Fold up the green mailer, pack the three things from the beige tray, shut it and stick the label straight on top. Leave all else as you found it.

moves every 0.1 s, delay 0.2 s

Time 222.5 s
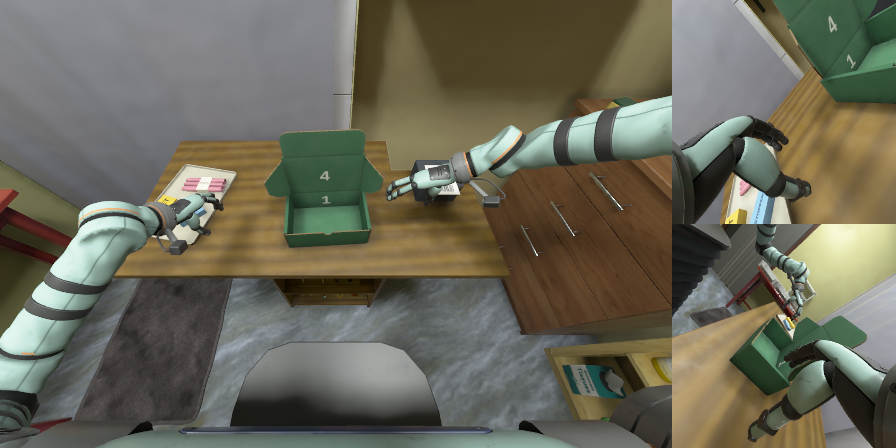C558 R544610336476596511403476503081t513490603i518589604m503589605e603525285 L420620328508598517478519404054t513494605i518427605m503427605e379602235 E500548

L481503507496482502500e508507511
L481503508496482502500
L482502509496482502500
L483503509496482502500
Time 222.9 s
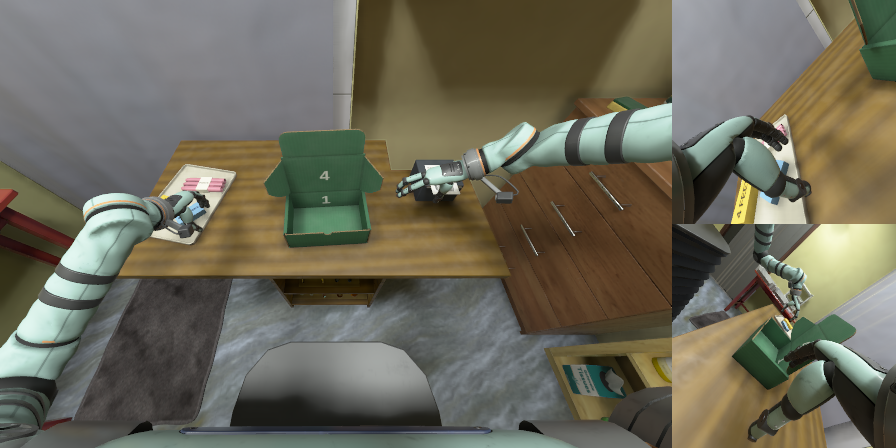C558 R548610336474596510403474503081t513490603i518589604m503589605e606528283 L412621332502599512505512401054t513494605i518427605m503427605e381604239 E500548

L483504510496483502500
L482503511496483502500
L483503511497482502500
L483504512497482502500
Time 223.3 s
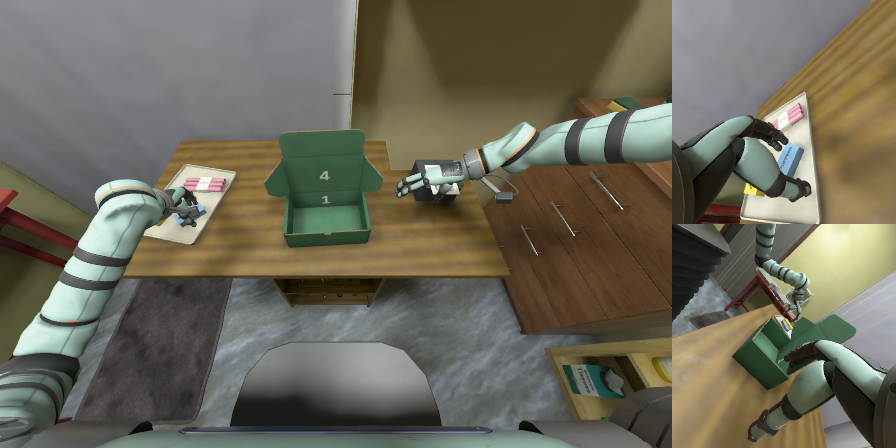C558 R547610336474596510403474503081t513490603i518589604m503589605e606527283 L403623337497600505532506405054t513494605i518427605m503427605e384605246 E500548

L483504513496482502500
L483504514496482502500
L483505515496483502500
L486504513497485502500
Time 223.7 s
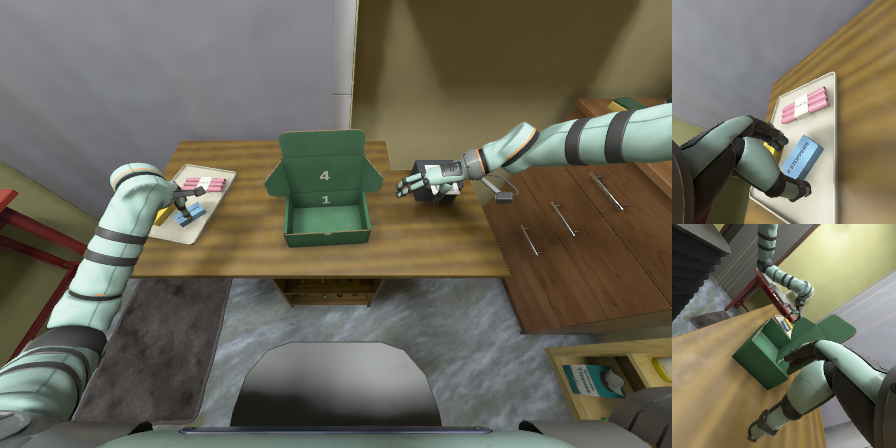C558 R548610336474596510403474503081t513490603i518589604m503589605e606527283 L396626342494600498557502418054t513494605i518427605m503427605e390606255 E500548

L493501506
hold
R500498498 L500498499500500500500
hold
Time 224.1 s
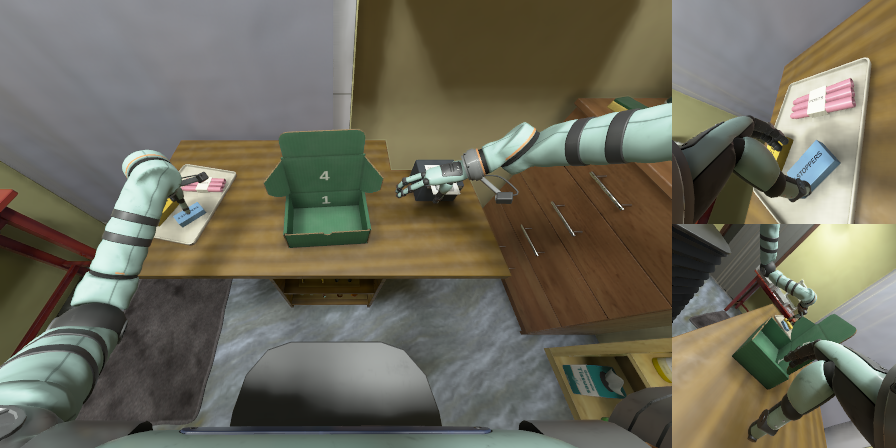C558 R547610336474596510403474503081t513490603i518589604m503589605e606527283 L391628347493599493570500429054t513494605i518427605m503427605e394606263 E500548

L500499499
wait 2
L500498498
R501498498
hold
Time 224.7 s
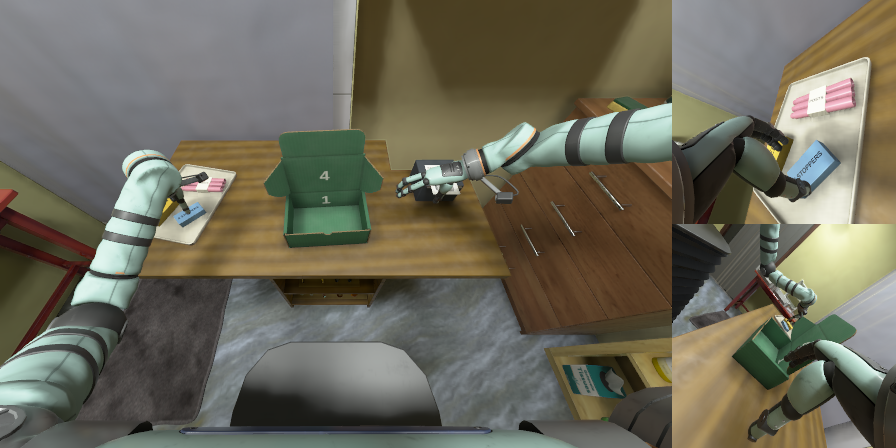C558 R548610336474596510403474503081t513490603i518589604m503589605e606527283 L391628347493599493570500429054t513494605i518427605m503427605e394606263 E500548

hold
hold
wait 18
L500513499
L500526499t500498500i500503500m500503500
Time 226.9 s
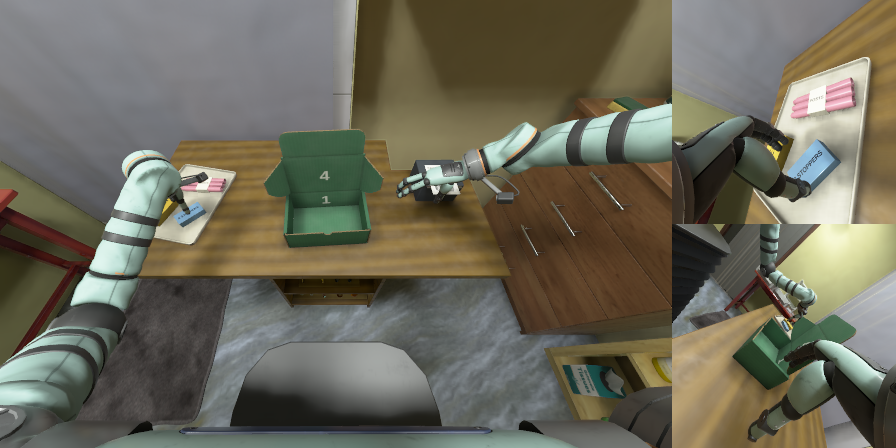C558 R548610336474596510403474503081t513490603i518589604m503589605e606527283 L391628347493599493570500429054t513494605i518427605m503427605e394606263 E500548

L500523498t500496500i500505500m500505500
L501514499t500496500i500505500m500505500
L501506499t500496500i500505500m500505500
Lt500496500i500505500m500505500
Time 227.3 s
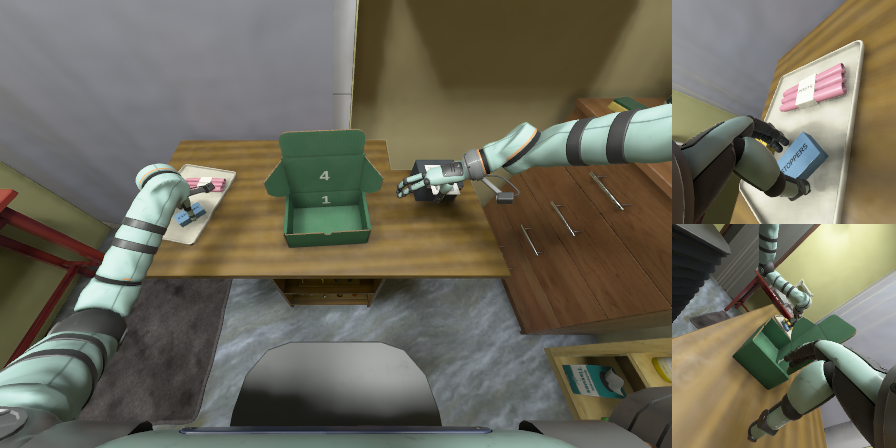C558 R548610336474596510403474503081t513490603i518589604m503589605e606527283 L391637346493599493570500429049t513492605i518431605m504430606e395607261 E500548

Lt500496500i500505500m500505500
Lt500496500i500505500m500506500
Lt500496500i500505500m500506500
Lt499500500i500501500m500501500
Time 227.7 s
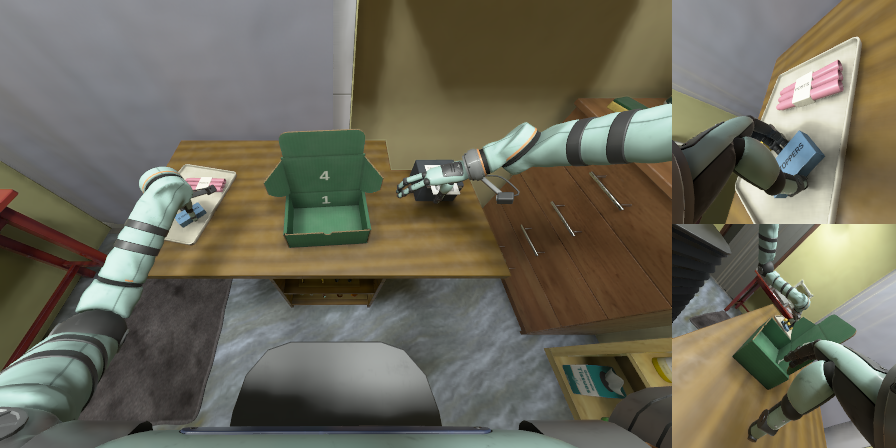C558 R548610336474596510403474503081t513490603i518589604m503589605e606527283 L391638346493599493570500429038t513488605i518437605m504436606e395608260 E500548

Lt500495499i500502499m500501499
Lt500490499i500504499m500502499
hold
Li500506499m500504499
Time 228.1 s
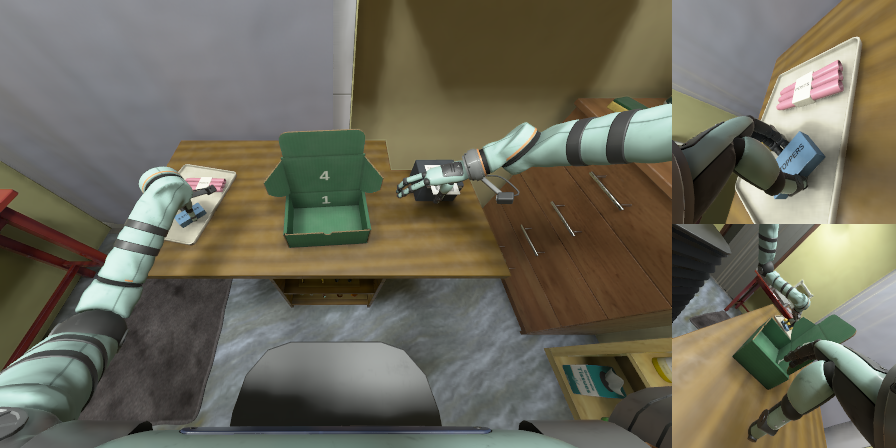C558 R548610336474596510403474503081t513490603i518589604m503589605e606527283 L391638346493599493570500429036t513487605i518438605m504438605e395608260 E500548

hold
hold
hold
hold
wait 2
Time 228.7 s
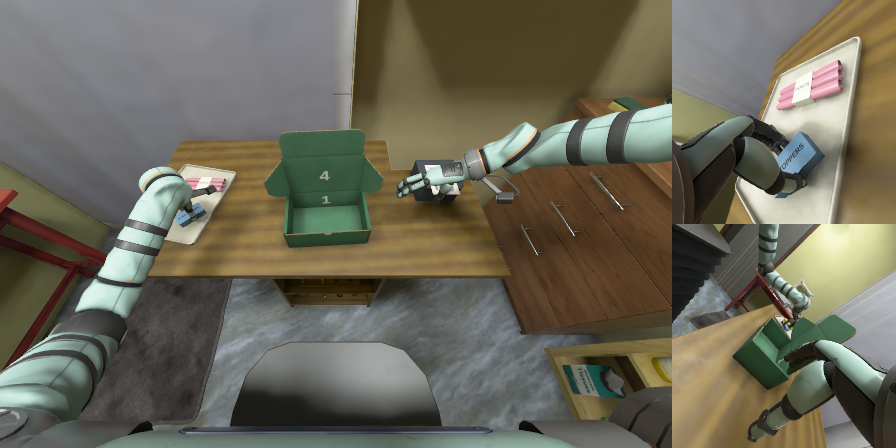C558 R548610336474596510403474503081t513490603i518589604m503589605e606527283 L391638346493599493570500429034t513486605i518440605m503439605e395608260 E500548

hold
hold
hold
Lt501491498
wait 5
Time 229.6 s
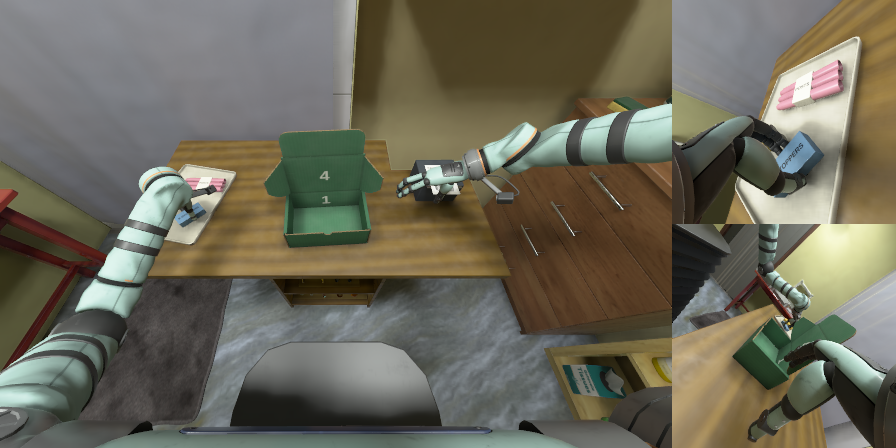C558 R548610336474596510403474503081t513490603i518589604m503589605e606527283 L391638346493599493570500429033t513485604i518440605m503439605e395608260 E500548

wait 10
L500496499
L501487498500501500500
L505476497500503500500e497496504
L516469492500505500500
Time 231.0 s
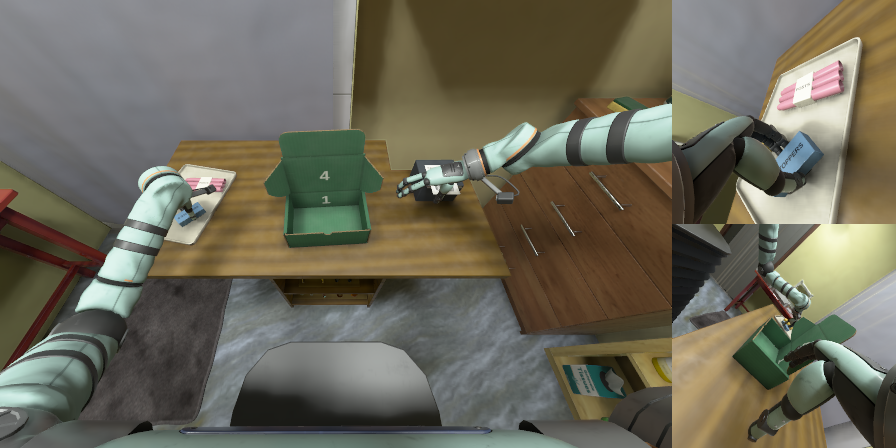C558 R548610336474596510403474503081t513490603i518589604m503589605e606527283 L391637346493599493570500428032t513484604i518440605m503439605e395608260 E500548

L528468485500507500500
L535474480500509500500
L538480478500509500500
L541484476499509500500e519514497
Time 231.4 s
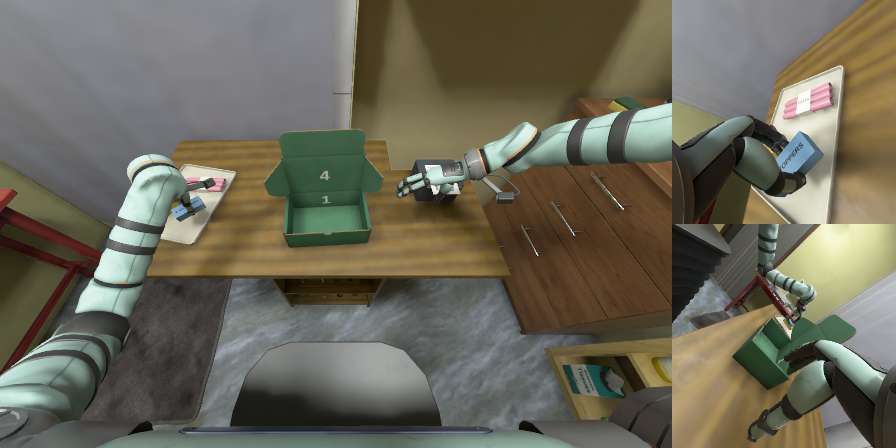C558 R548610336474596510403474503081t513490603i518589604m503589605e606527283 L400625342492599494563500422032t513484604i518440605m503439605e396608260 E500548

L544487475499509500500e524515497
L546489475500509500500e531517498
L547491476500509500500e537517498
L547493479499509500500e540515499
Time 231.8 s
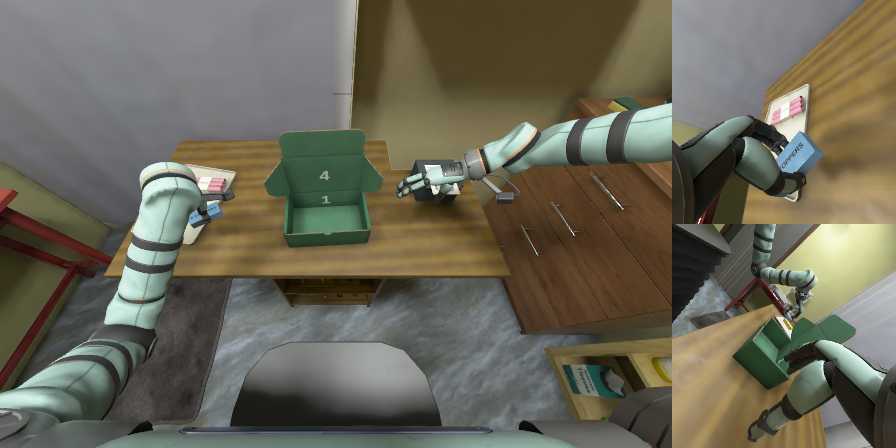C558 R548610336474596510403474503081t513490603i518589604m503589605e606527283 L418618331491599495551501414032t513484604i518440605m503439605e404615258 E500548

L548495483499509499500e539511500
L549497489499509499500t501493499i499505499e535507503
L549499495499509500500e531503507
L549499502500508500500e526499512
